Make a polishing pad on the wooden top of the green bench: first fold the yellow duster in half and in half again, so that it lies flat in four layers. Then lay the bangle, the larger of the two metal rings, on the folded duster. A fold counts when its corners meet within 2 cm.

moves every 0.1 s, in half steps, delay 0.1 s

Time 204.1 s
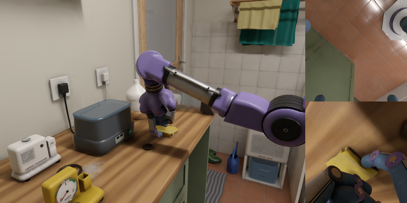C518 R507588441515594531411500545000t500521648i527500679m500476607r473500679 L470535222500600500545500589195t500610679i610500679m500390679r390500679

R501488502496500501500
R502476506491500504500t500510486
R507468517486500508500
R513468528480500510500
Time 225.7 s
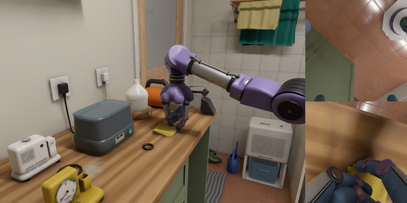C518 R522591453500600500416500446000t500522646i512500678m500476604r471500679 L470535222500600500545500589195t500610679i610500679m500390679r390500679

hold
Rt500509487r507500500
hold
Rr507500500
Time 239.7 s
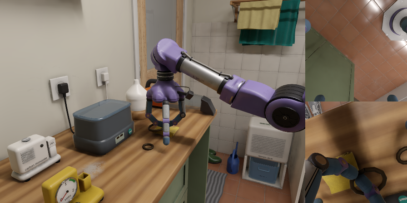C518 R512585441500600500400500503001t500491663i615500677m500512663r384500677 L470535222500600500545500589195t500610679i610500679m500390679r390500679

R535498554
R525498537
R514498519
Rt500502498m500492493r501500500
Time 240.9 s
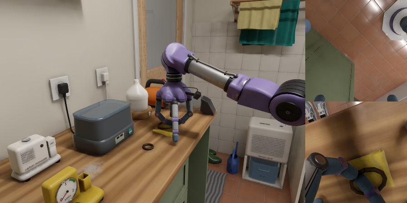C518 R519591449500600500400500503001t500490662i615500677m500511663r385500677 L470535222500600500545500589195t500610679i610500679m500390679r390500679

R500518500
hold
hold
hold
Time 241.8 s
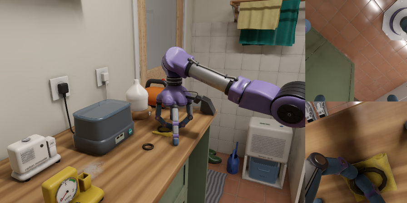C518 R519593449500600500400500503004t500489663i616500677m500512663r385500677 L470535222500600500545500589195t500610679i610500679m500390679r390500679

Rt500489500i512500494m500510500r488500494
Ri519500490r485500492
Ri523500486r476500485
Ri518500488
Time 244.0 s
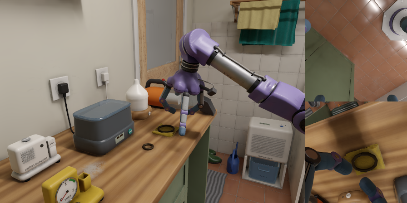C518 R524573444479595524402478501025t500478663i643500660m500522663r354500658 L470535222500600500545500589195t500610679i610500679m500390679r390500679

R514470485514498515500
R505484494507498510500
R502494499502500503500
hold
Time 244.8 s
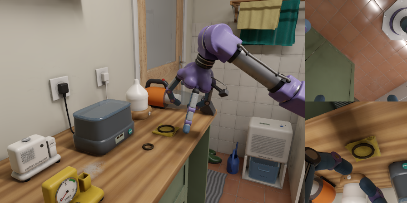C518 R526567441470590532405469498025t500478663i643500660m500522663r354500658 L470535222500600500545500589195t500610679i610500679m500390679r390500679

hold
hold
hold
hold
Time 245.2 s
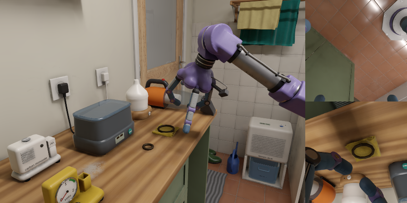C518 R526567441470590532405469498025t500478663i643500660m500522663r354500658 L470535222500600500545500589195t500610679i610500679m500390679r390500679

hold
hold
hold
hold
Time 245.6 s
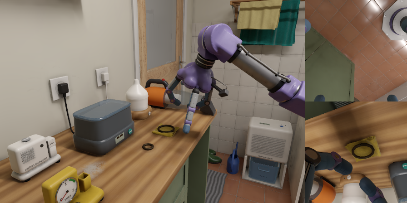C518 R526567441470590532405469498025t500478663i643500660m500522663r354500658 L470535222500600500545500589195t500610679i610500679m500390679r390500679

done
